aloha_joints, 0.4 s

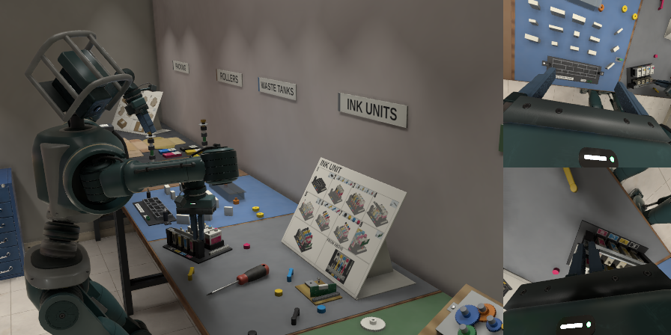R joints 100 37 -109 128 -91 77 -145, 326 -116 78, 0 -4 -100, -82 57 -3, 8. L joints -1 85 47 121 108 -111 35, 316 387 319, 33 -16 -93, -2 -99 16, 110. Torso joints 370. Base. Camera -112 -1585 703, 38 89 -27, 92 -40 -4
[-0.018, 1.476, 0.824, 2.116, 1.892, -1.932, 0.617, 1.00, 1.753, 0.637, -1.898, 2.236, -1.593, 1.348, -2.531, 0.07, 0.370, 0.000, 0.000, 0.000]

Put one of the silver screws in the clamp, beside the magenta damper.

[-0.018, 1.476, 0.824, 2.116, 1.892, -1.932, 0.617, 1.00, 1.747, 0.636, -1.903, 2.235, -1.602, 1.344, -2.529, 0.21, 0.370, 0.000, 0.000, 0.000]
